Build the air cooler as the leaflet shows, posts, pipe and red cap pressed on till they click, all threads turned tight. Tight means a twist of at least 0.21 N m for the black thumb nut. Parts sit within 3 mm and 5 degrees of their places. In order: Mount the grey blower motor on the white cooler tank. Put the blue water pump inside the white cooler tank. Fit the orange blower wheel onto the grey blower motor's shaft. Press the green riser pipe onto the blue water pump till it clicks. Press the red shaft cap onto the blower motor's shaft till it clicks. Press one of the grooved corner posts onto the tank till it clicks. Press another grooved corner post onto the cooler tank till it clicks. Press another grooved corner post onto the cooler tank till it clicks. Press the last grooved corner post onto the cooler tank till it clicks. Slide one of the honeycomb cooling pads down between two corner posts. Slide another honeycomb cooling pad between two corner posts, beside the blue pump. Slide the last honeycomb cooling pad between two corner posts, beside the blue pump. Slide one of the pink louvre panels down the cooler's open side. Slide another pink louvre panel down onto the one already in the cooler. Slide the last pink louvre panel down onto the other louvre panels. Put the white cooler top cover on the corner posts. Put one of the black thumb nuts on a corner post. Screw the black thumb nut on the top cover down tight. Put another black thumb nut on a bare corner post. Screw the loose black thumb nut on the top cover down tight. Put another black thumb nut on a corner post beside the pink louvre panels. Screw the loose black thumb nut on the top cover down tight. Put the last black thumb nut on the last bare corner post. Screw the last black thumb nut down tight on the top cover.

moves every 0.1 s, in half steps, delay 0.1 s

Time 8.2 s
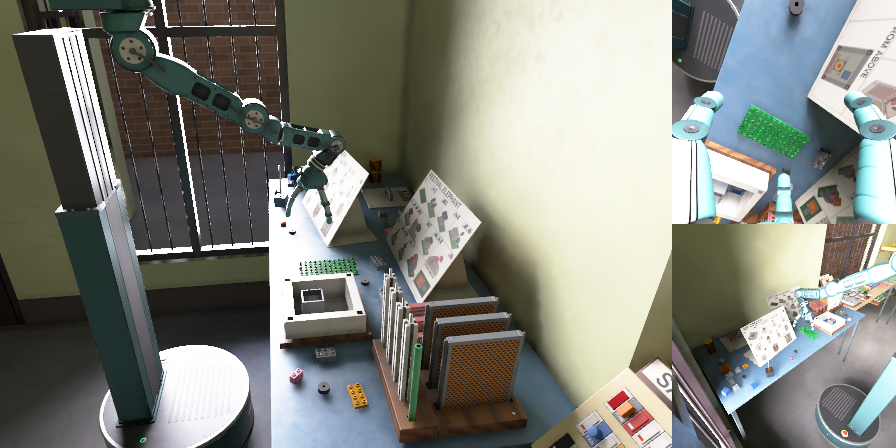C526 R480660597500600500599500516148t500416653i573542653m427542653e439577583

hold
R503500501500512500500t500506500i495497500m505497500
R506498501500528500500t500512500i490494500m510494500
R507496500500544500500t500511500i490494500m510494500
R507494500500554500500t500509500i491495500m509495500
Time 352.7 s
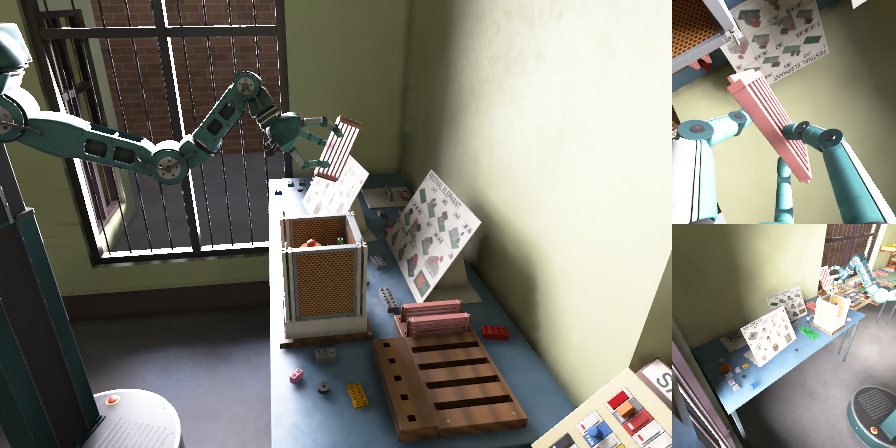C526 R493587534581548533514429569051t500453653i506503650m459524652e399589515

R461546480435438521500
R457548471435438526500
R451546458436438530500
R447542449438440533500
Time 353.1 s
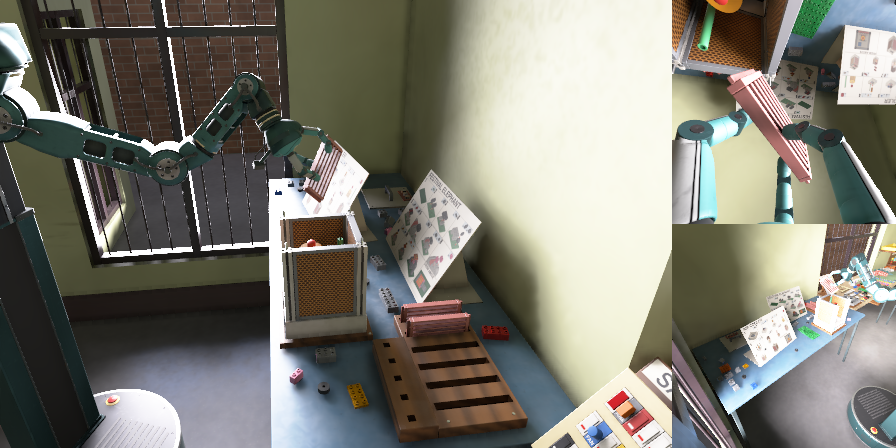C526 R484598528554577535486467594051t500453653i506503650m459524652e400589513

R443538439439440535500
R442532430440442540500
R443534428444446539500
R449536433450452537500
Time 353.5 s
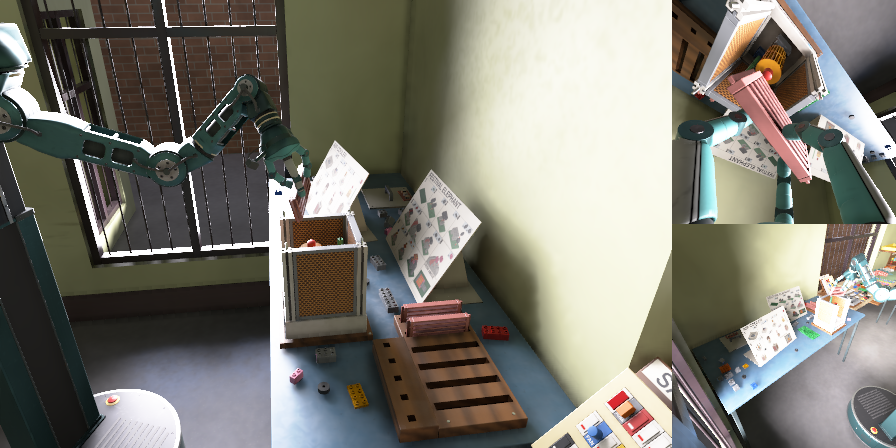C526 R471606514520597513452498588051t500453653i506503650m459524652e400590511

R465548454467468526500
R485552477484486513500
R496538493496496505500
hold
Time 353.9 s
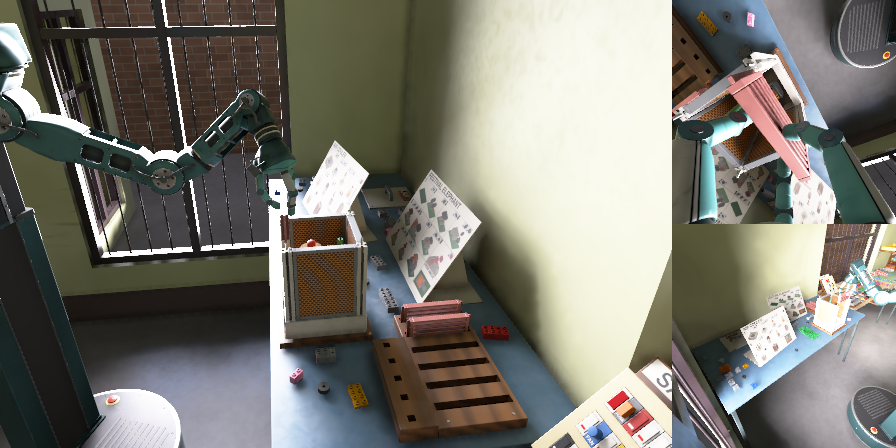C526 R466615507506600500440504580051t500453653i506503650m459524652e398595510

hold
hold
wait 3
R499502498502500499500
R499502498503498498500
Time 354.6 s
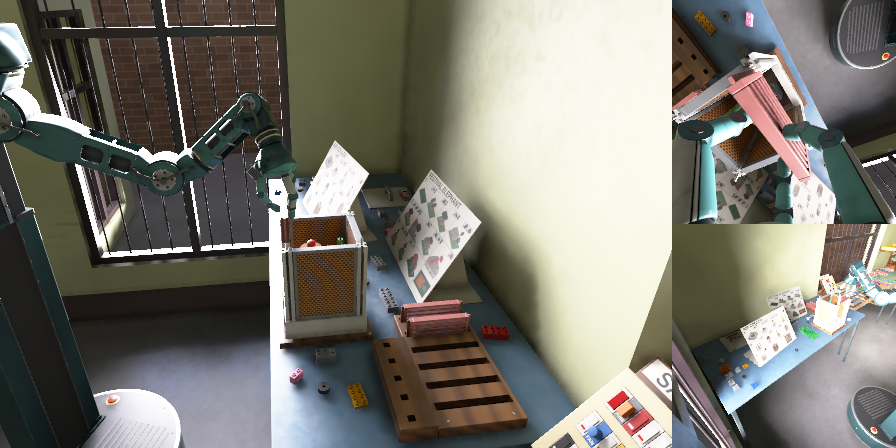C526 R466615507506600500439504580051t500453653i506503650m459524652e398595510

R498504497506498498500
R498504497
R499508498
R500510500
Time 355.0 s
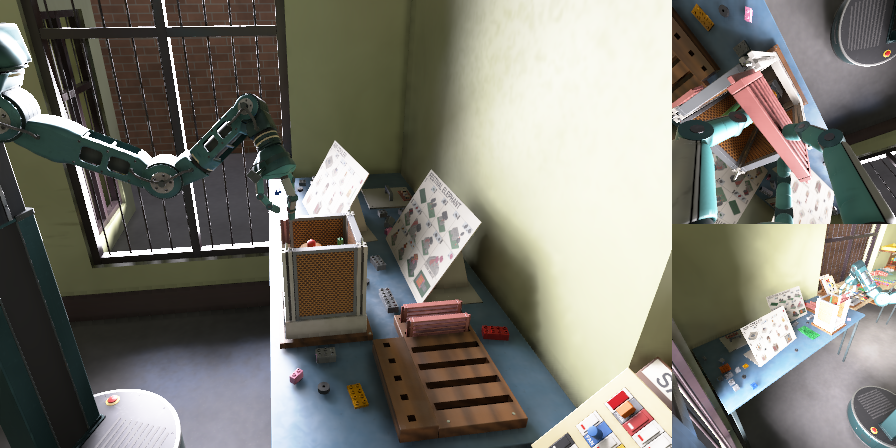C526 R466616507507600503439502579051t500453653i506503650m459524652e397596509

R499508498
R499504496
R501504497499500498500
R500506500497500499500
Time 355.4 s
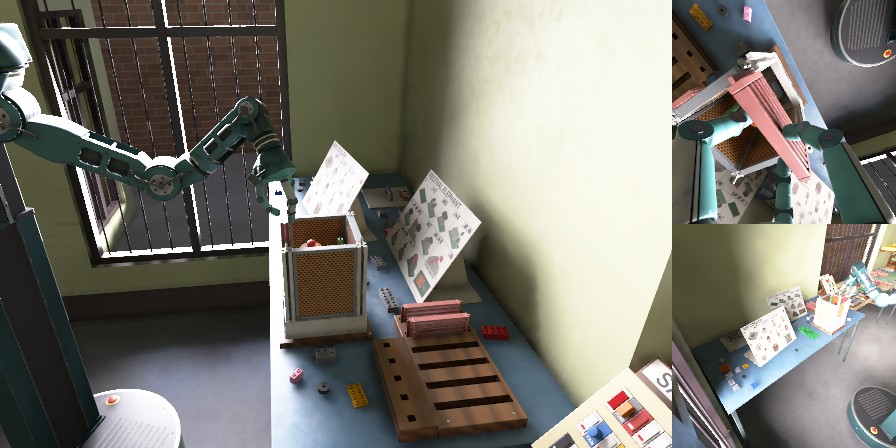C526 R466618506507600503439502579051t500453653i506503650m459524652e396597509

R499508506494500499500
R500508507493500500500
R499506506
hold
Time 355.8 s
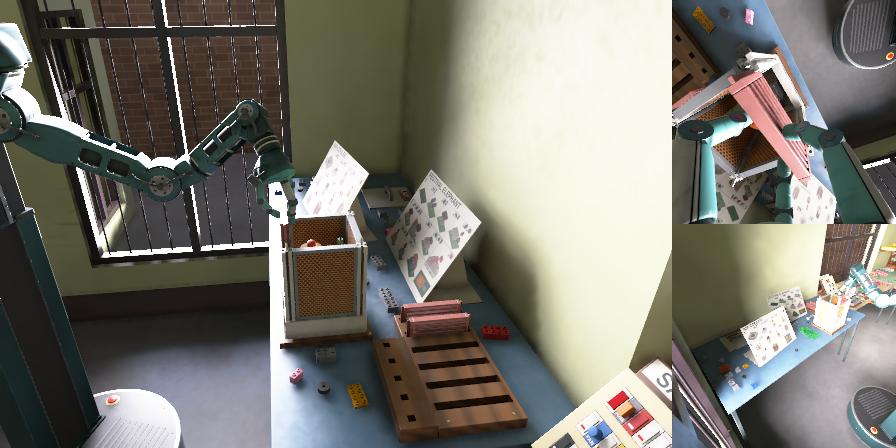C526 R466619507507600499439505579051t500453653i506503650m459524652e396598510

hold
hold
R500526500
R500556500
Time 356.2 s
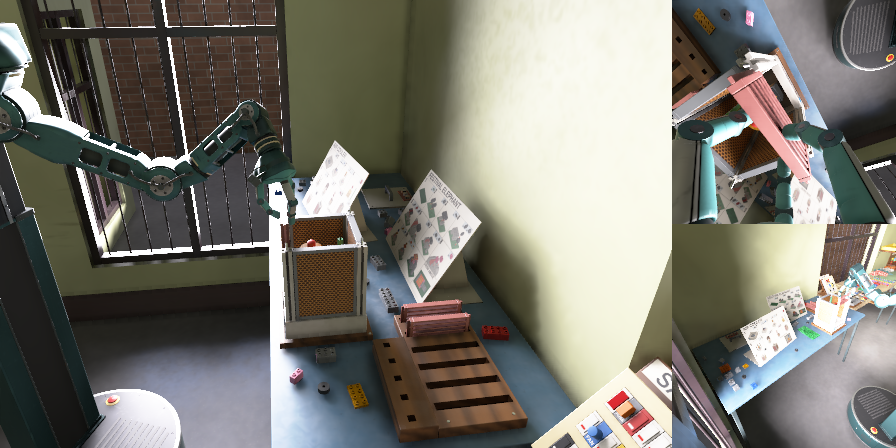C526 R466620507507600499439505579051t500453653i506503650m459524652e395599510

R500586500
R500598500
R500608500
R498610501
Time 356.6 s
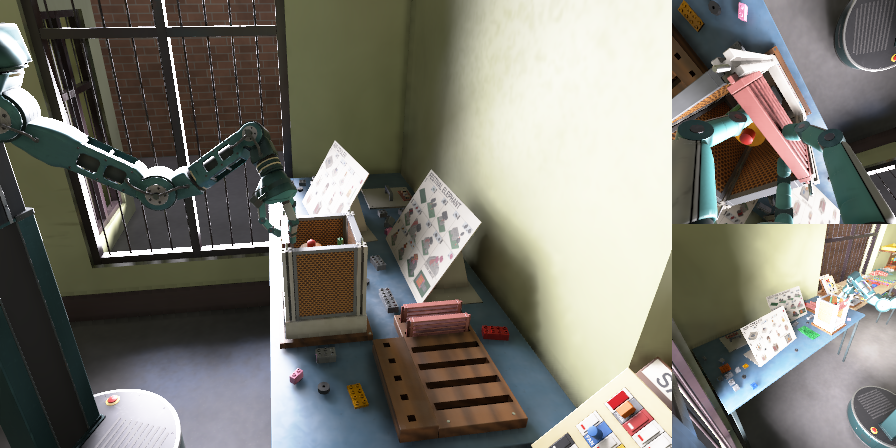C526 R466638507507600499439505579051t500453653i506503650m459524652e390607509

R498602501
R498590501
R500572500
R500556500
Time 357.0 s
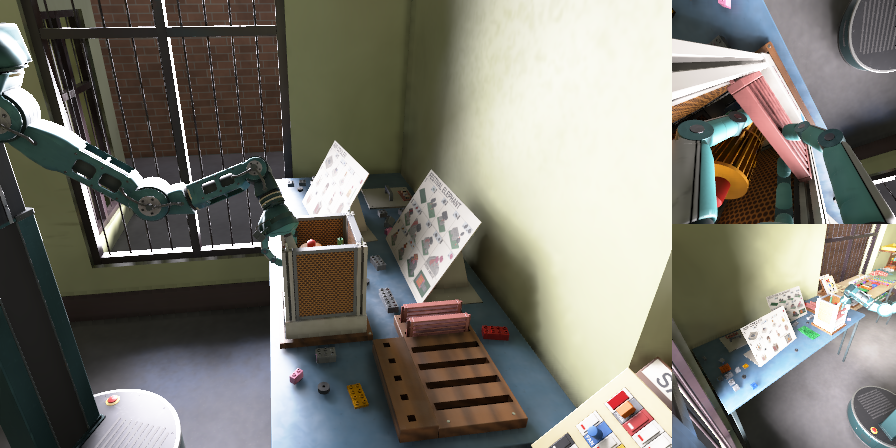C526 R465658507507600499439505579051t500453653i506503650m459524652e386611509

R500540500
R498530501
R500522500
R500516500
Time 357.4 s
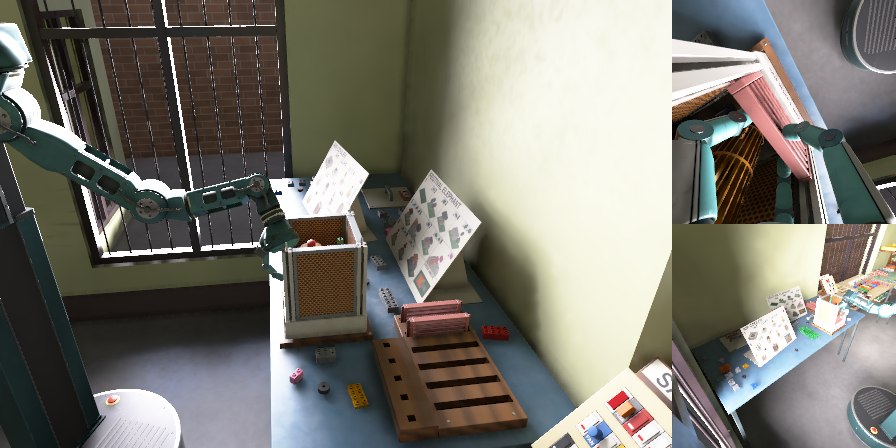C526 R465666507507600499439505579051t500453653i506503650m459524652e386612508

R500508500
hold
hold
Ri504503500
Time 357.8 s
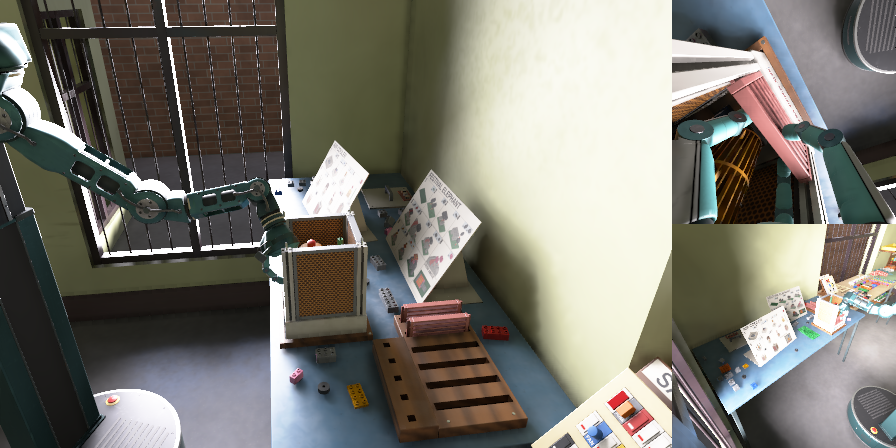C526 R465668507507600499439505579051t500453653i506503649m459524652e386612508

hold
Ri504503500
R498500501i504503500
Ri504503500
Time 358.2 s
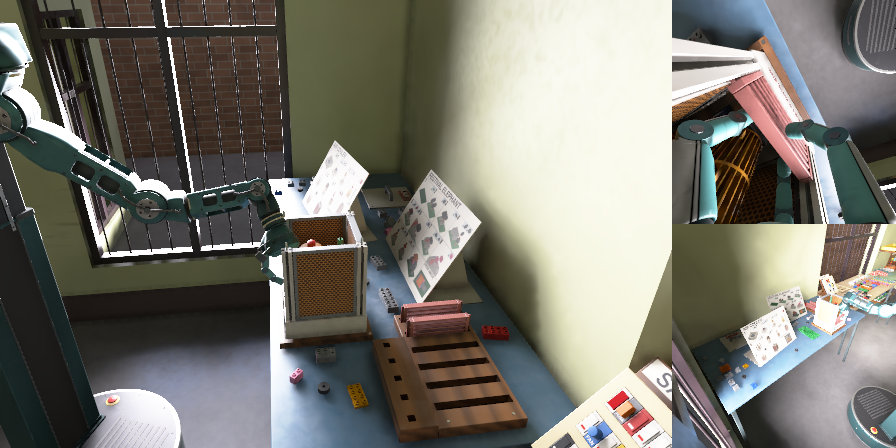C526 R466668507507600499439505579054t500453653i511506649m459523652e386612508

Ri504503499
Ri505503500
hold
hold
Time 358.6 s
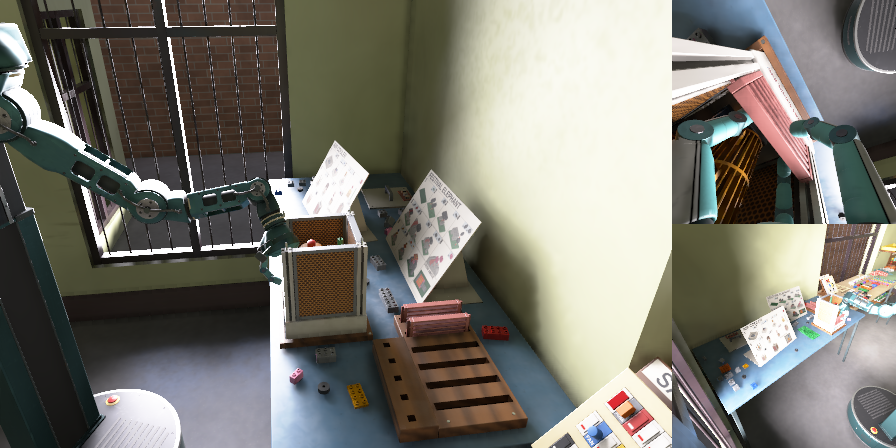C526 R466668507507600499439505579058t500453653i516509649m459523652e386612508

hold
R502498499
R504496499
R503484501i507504501
R501468502
